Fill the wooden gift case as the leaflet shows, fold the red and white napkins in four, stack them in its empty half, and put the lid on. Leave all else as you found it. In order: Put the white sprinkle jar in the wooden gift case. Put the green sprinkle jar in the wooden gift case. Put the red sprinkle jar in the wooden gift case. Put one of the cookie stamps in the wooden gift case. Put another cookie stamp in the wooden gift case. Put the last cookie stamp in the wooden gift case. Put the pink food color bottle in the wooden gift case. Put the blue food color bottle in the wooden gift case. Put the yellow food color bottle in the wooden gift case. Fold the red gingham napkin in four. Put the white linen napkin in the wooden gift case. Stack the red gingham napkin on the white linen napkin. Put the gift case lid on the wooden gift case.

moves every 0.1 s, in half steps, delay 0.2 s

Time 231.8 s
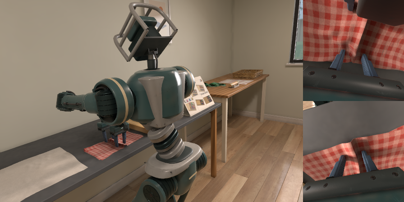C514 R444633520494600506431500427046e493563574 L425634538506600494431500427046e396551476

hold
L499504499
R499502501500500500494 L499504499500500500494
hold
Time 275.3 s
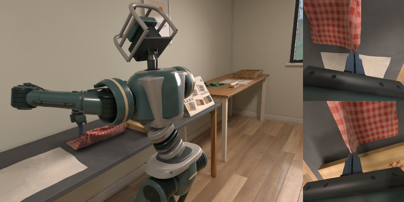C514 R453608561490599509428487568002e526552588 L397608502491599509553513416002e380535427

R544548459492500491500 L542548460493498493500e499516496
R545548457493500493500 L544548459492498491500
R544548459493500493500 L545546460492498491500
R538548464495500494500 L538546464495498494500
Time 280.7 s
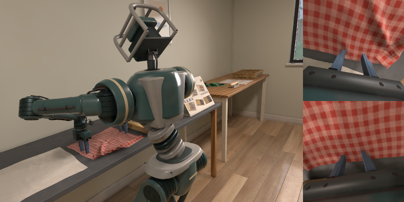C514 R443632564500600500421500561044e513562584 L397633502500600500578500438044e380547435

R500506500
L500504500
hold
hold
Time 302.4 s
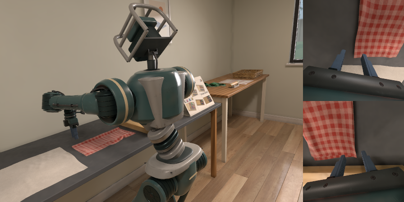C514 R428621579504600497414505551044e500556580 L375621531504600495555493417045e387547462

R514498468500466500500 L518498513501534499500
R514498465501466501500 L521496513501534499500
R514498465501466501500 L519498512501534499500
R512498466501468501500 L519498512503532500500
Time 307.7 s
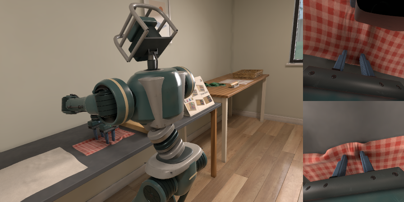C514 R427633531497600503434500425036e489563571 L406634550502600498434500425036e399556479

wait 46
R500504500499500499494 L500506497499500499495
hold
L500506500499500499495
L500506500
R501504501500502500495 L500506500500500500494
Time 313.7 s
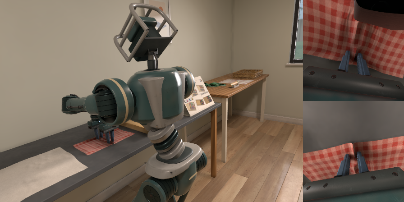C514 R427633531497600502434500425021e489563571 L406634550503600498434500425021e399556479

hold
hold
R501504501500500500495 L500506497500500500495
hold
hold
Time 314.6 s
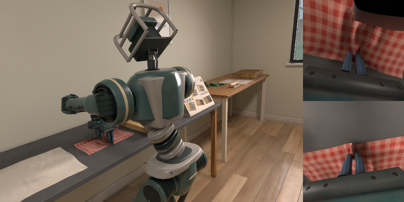C514 R427633531497600502434500425006e489563571 L406634550502600498434500425006e399556479

hold
R501504501500500500495 L501506499500500500495
hold
hold
hold
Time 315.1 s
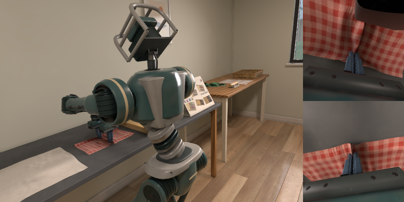C514 R427633531496600502434499425002e489563571 L406634550502600499434501425002e399556479

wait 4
R500494503 L499494499
R500482503 L499482499
R500472500 L500474500e497476503
R501470499 L501472501e498476504
R500472500 L500472500e496480498
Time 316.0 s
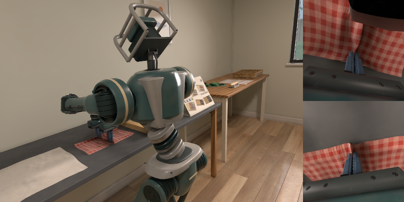C514 R427631532497600502434500425002e489561572 L406631550503600498434501425002e398554478

R499476501 L500474500e496488498
R499484501 L499482501
R500494500 L500494500
hold
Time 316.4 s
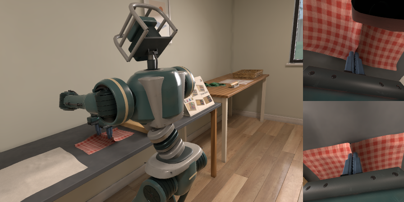C514 R427625532497600502434500425002e489558573 L406626550503600498434500425002e398551478

hold
R497504503 L496502504
R491508508 L491506508
R487512512 L487508512497500500500
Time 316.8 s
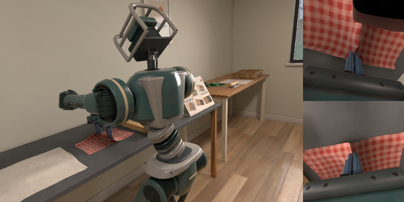C514 R427625532497600502434500425002e489558573 L405626550503600498434500425002e398551478

R485514514 L485508514
R488516514501500501500 L485508514
R490518512 L487512512
R491520508503500503500 L490514510
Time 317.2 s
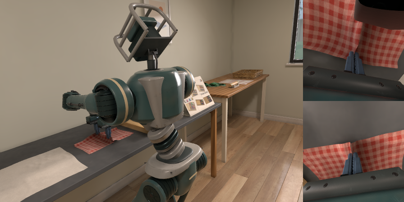C514 R424628535497600503434500425002e489559572 L402627553503600497434499425002e401553481

R493520507 L493514507
R494516505 L494510505
R496512504 L496508504
hold
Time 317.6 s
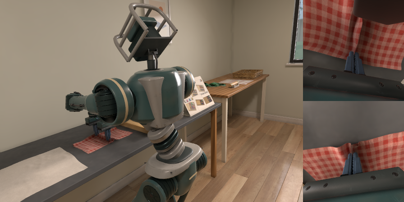C514 R422632536495600504434500425002e488561571 L401630554503600497434500425002e403555483

hold
hold
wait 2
R501494501503500503500 L500506500
R501488501505500506500 L500510500499502499500
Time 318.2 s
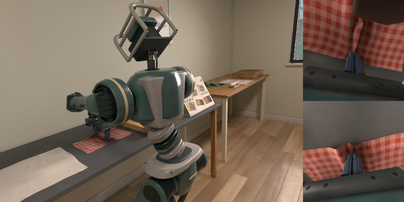C514 R422632536495600504434500425002e488562571 L401630555503600497434500425002e403555484

R498482504508500509500 L503516500497502494500
R494480505510500510500 L503516500497500494500
R488484511510500510500 L501512501497500497500
R483492516508500509500 L500506500
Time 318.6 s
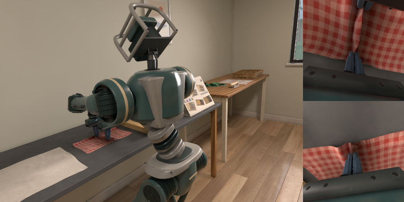C514 R422629537490599509434500425002e489559572 L401633555505600496434500425002e405558485

R480498519508500509500 L500504500499500499500
R478502518508500509500
R484508512505500506500 L500504500499500499500
R491514508503500503500
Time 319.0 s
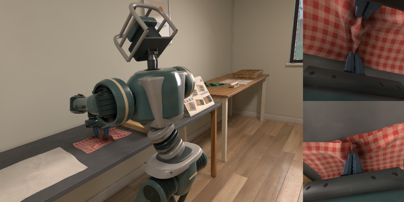C514 R418628541483597516434501425002e488558572 L401634555506600495434500425002e406558486

R497516506
R497514503
hold
R500504500
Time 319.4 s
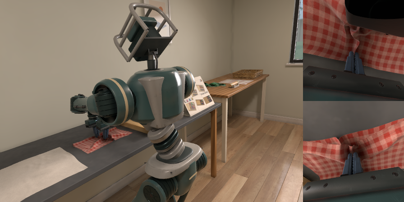C514 R417631542482597517434501425002e488560571 L401634555507600495434500425002e407558486

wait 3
R500498500500500500510
R500496500500500500513
R499496501
R499496501500500500520
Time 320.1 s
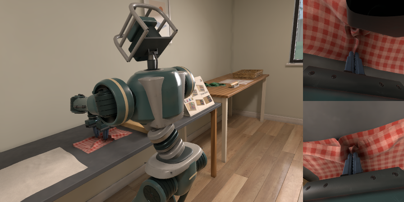C514 R417631542482597517434501425002e488560571 L401634555507600495434500425002e407558486

R500496500
R500496500
hold
R499498501
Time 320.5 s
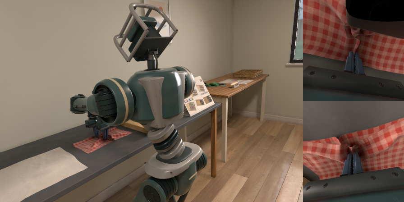C514 R417630542482597517434501425012e488559571 L401634555507600495434500425002e407558486

hold
hold
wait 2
R504490499497500497505
R507478496494500497516
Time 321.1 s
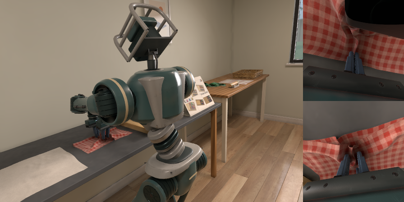C514 R417630542482597517434501425022e488559572 L401634555507600495434500425002e407558486

R516468491492500494500
R524470485490500490512
R530488482488500487500
R533506480488500487505
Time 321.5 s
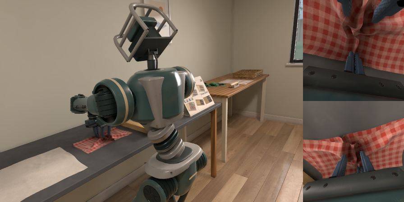C514 R420624540486598512434500425046e490556573 L401634555507600495434500425002e407558486

R530514482490500490500
R523512487495500491500
R513506493
R504502496
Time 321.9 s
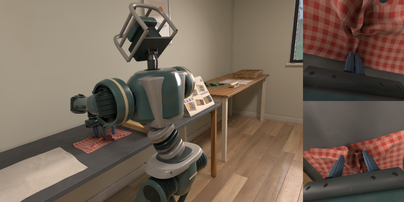C514 R426626536494600505434500425051e491558574 L401634555507600495434500425002e407558486

hold
hold
R500506500499500499500
R500510500499502499500
R501516499499502499500
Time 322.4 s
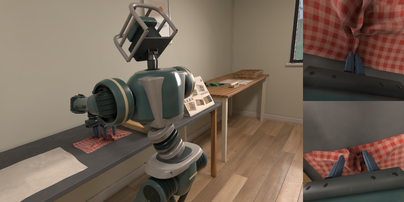C514 R427626536495600505434500425051e491558574 L401634555507600495434500425002e407558486

R502518496497502497500
R502520496
R503520497499502499500
R501520499
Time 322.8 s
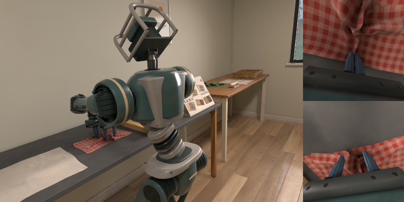C514 R427629535497600503433500426051e491560573 L401634555507600495434500425002e407558486

R500516500
R500514500
R500510500
R499506501500500500497
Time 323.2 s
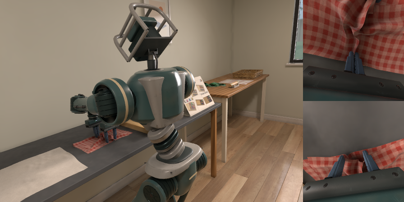C514 R427633535497600503432500426051e491562573 L401634555507600495434500425002e407558486

hold
hold
R501506501
hold
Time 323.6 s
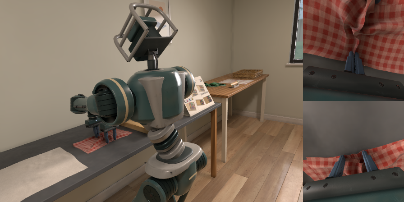C514 R427633535497600503432500426048e490562572 L401634555507600495434500425002e407558486

hold
R500504500499500499503
R500504500499500499496
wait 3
R501504501499500501494
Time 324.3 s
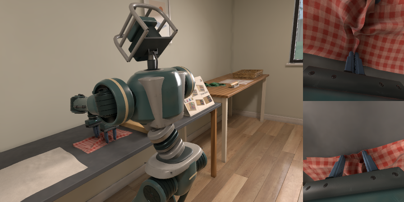C514 R427633535497600503432500426045e490562572 L401634555507600495434500425002e407558486

hold
hold
hold
R500504500500500500495
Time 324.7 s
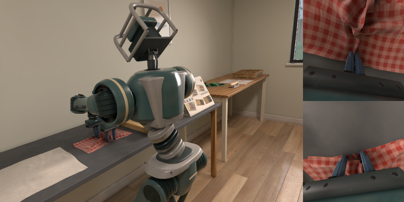C514 R427633535497600502432499426039e491562573 L401634555507600495434500425002e407558486

hold
R500504500500500500497
hold
R500504500499500499497
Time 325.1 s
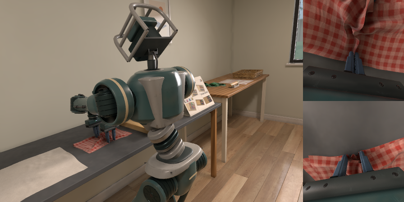C514 R427633535496600503432500426031e491562573 L401634555507600495434500425002e407558486

hold
R500504500500500500497
hold
hold
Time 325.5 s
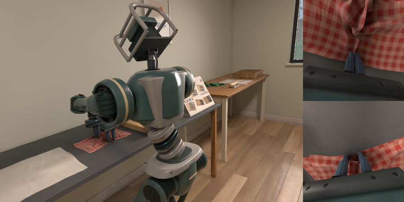C514 R427633535497600502432500426026e491562573 L401634555507600495434500425002e407558486

hold
R501504501499500499496
hold
hold
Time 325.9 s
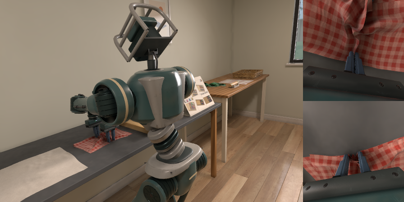C514 R427633535497600503432500426022e491562573 L401634555507600495434500425002e407558486

hold
R500504500500500500495
hold
R501504499500500500497
R501504499500500500491
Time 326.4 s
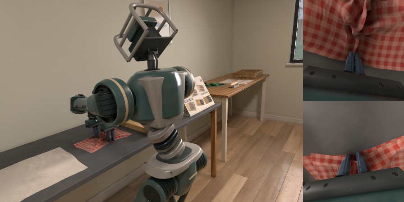C514 R427633535497600503432500426017e491562573 L401634555507600495434500425002e407558486

R501504501500500500497
hold
R501504501499500499497
hold
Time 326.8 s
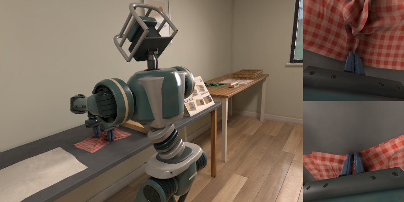C514 R427633535496600503432500426011e491562573 L401634555507600495434500425002e407558486

hold
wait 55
R503496500 L500492500
R503488500 L500480500
R503480500500500500495 L500470500
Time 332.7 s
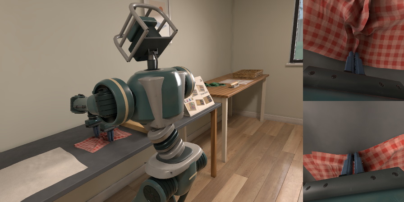C514 R427633535497600502433499426007e491562573 L401633555507600495434500425002e406558486

R501478499 L500468500
R500478497 L500468500
R500478497 L499470499
R501478499 L500472500
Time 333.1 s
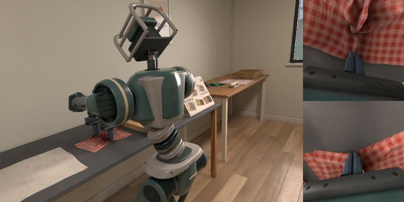C514 R428629535497600502433499426002e491560574 L401627555506600494433500425002e404554485

R501480499 L500472500
R500488500 L500482500
hold
hold
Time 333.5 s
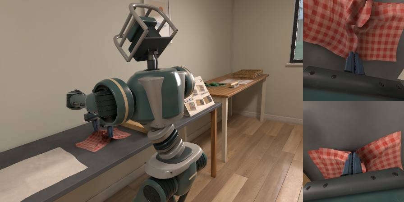C514 R428625534497600502433499426002e491558574 L401622555507600494433500425002e403551484

hold
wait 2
R501486499 L501486501
R503468497 L503468503501500501500
R503450497 L503450503503500503500
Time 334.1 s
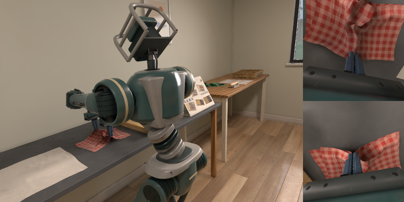C514 R428624535497600502433500426002e491557574 L401621555507600494433500425002e403551484

R502442496500498497500 L504442502
R502436496 L503436503501500501500
R503438494 L506438503503500503500
R506440495 L507438499
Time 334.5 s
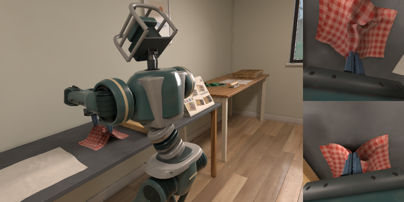C514 R428614534498600502433500425002e491551575 L401610555505600496433500425002e402544483

R507438493 L509438497
R509438492 L509438497
R507440490 L511440497501500501500
R509442492 L510442496
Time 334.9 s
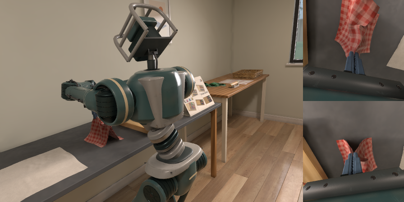C514 R429600533498600502433500425002e491545575 L403597555504600497434500425002e401537481

R507448493 L510448496
R506460495 L507458496
R504470496 L506470497
R502484496
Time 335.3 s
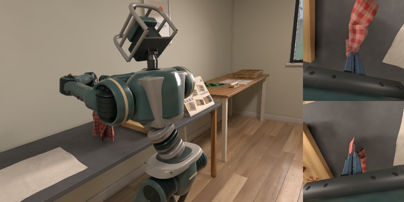C514 R431589531498600503433500425002e491539575 L405586554503600497434500425002e401531480

L501496501
hold
L500500500501500501500
hold
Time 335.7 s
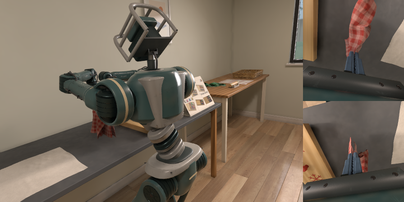C514 R432586530498600503433500425002e491538575 L405583554503600497434500425002e401530480

hold
hold
hold
hold
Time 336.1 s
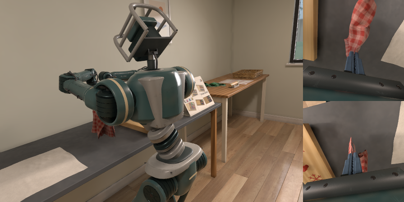C514 R432586530498600503433500425002e491538575 L406583554502600498434500425002e401530480

hold
hold
hold
hold
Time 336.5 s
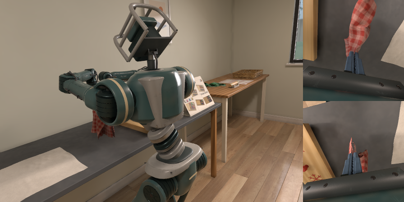C514 R432586530498600503433500425002e491538575 L405583554502600498434500425002e401530480

hold
hold
hold
hold
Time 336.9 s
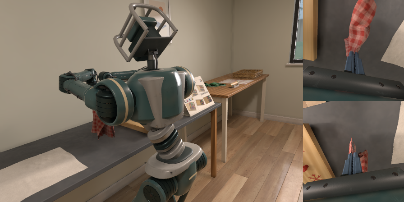C514 R432586530498600503433500425002e491538575 L405583554502600498434500425002e401530480

R502514496 L502514496
R505528490 L503528489
R508542485 L505542485
R510548485 L508548485
R517552495499498501500 L516552493
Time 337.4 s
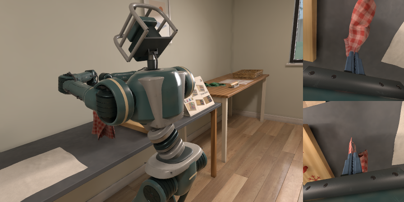C514 R432590529498600503433500425002e491541575 L406587553503600498434500425002e399532478

R522550506 L522550506
R528546515 L529548516
R531544518 L531546521
R531544518 L531544521
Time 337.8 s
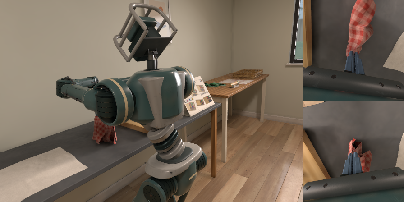C514 R436600529497600502434500425002e494546578 L410597552503600498433500425002e399537479

R531544518 L531544521
R531542521 L531544521
R531542521 L531546521
R531542521 L532544522
